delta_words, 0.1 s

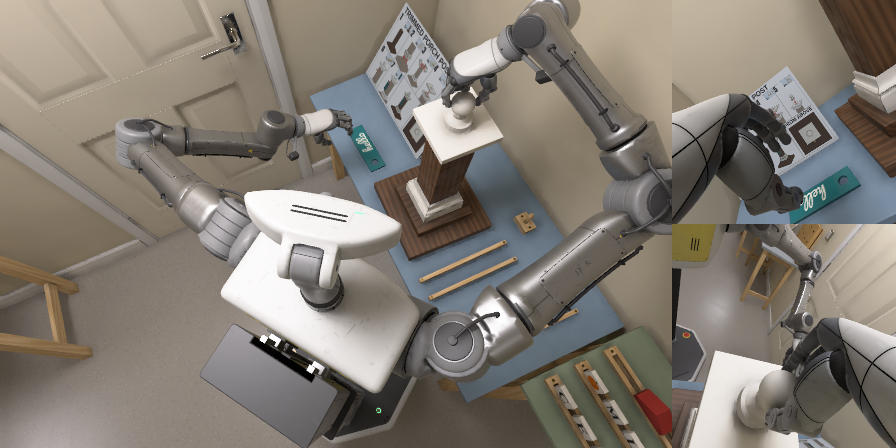R 209 785 573, 1 100 1, -100 1 3, 28, tips 13 18 134, 16 78 135, 7 47 73, -11 44 65. L -80 1137 725, 34 93 15, -85 37 -38, 54, tips 13 -16 134, 25 -86 135, 6 -86 135, -11 -86 131. Base. Camera 1997, -7 93 36, 100 8 0

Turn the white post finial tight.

R right 0 cw 27 close 14t501512498i502489498m500500497r500501497 L right 0t500500500i500500500m500501500r500500500 B500500500
